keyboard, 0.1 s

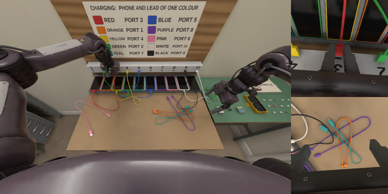R 358 460 283, -25 97 3, -12 0 -99, 110. L -225 486 556, 0 92 39, -100 0 0, 15. Base. Head 0 55. Camera 637, 0 82 57, 100 0 0

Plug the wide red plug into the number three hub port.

L> a1 w2 x15
